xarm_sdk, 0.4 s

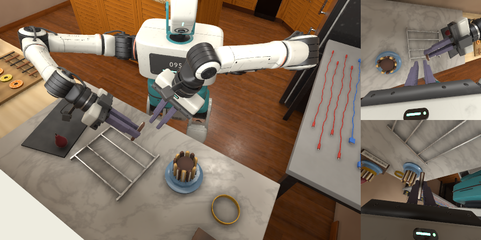R 418 -85 1040, -1 74 -68, -97 -18 -18, 14. L 421 -10 1114, 0 -43 -90, -37 -84 40, 17. Base. Camera 812 98 1618, -63 -6 -77, -15 99 5
right.set_servo_cartesian([418.5, -85.4, 1039.8, -165.5, 45.7, -69.0])
right.set_gripper_position(91)
left.set_servo_cartesian([421.3, -10.3, 1114.3, 156.2, -9.0, -19.6])
left.set_gripper_position(111)
base.move(0.0, 0.0, 0.0)

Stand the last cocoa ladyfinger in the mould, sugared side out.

right.set_servo_cartesian([415.3, -72.6, 1045.3, -179.9, 50.2, -90.1])
right.set_gripper_position(66)
left.set_servo_cartesian([413.8, -37.6, 1101.7, 152.1, -0.2, -0.4])
base.move(-0.1, 0.0, 0.0)
